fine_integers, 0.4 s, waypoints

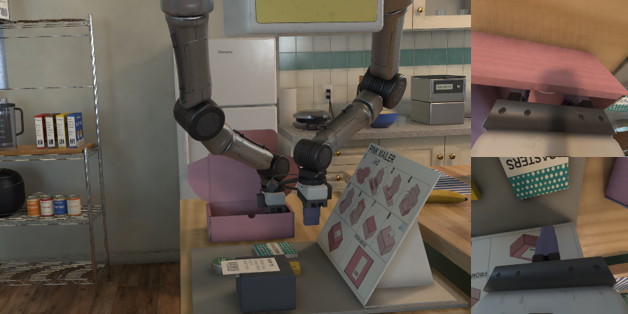R 146 -83 91, 10 -1 -99, 99 -12 11, 0. L 343 -53 26, 0 0 -100, -98 19 0, 56. Base. Camera -1168 486 506, 95 -27 -17, -28 -96 -3
14581,-8318,9088,22921,20261,1055,0,34324,-5257,2560,19965,-24217,-52,5599,0,0,0

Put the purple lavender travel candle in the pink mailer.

14591,-8314,9090,22954,20246,1054,0,34323,-5184,2510,19966,-24217,-63,7099,-1,7,0
